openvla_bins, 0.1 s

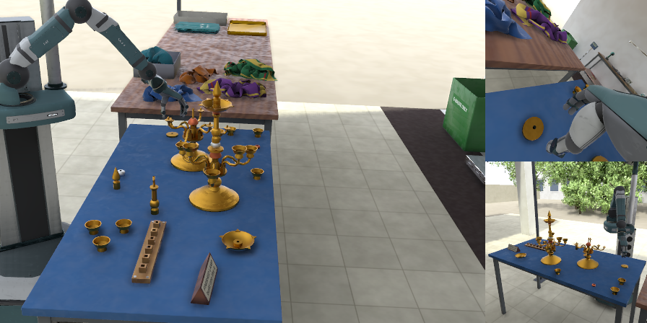R -304 -206 2350, -4 91 41, 90 -14 40, 65, tips 15 7 125, 21 87 126, 4 87 126. Base. Camera 931, 4 -91 -42

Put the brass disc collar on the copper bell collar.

126 136 137 129 127 127 176 128 128 128 128 128 128 128 128 128 128 128 128
